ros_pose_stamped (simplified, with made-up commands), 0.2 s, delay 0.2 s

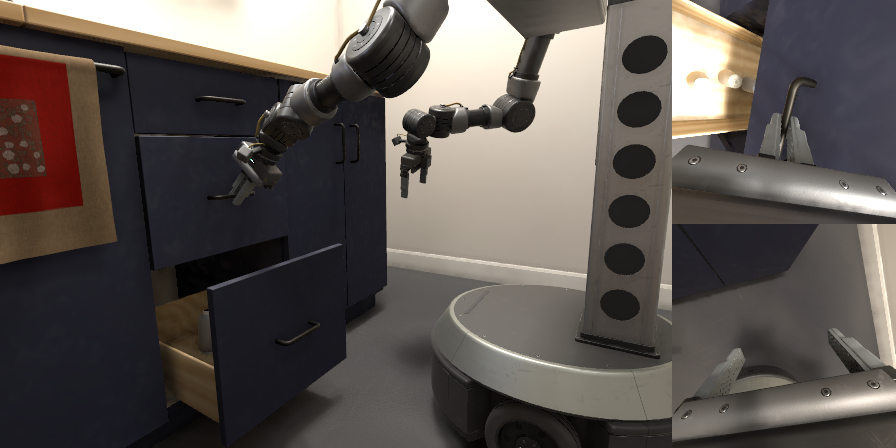R 440 -167 409, 22 -32 -92, -9 -95 31, 110. L 623 402 429, 63 17 -75, 76 0 65, 10. Camera -112 999 521, 59 -79 -18, -80 -59 -3
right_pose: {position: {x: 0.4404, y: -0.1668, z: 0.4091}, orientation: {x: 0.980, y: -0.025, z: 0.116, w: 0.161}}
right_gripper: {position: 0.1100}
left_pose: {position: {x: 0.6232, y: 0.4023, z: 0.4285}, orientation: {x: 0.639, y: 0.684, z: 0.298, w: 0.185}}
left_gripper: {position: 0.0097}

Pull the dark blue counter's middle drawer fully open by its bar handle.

right_pose: {position: {x: 0.4393, y: -0.1663, z: 0.4100}, orientation: {x: 0.980, y: -0.024, z: 0.117, w: 0.160}}
left_pose: {position: {x: 0.5533, y: 0.4027, z: 0.4284}, orientation: {x: 0.643, y: 0.681, z: 0.298, w: 0.183}}
left_gripper: {position: 0.0005}
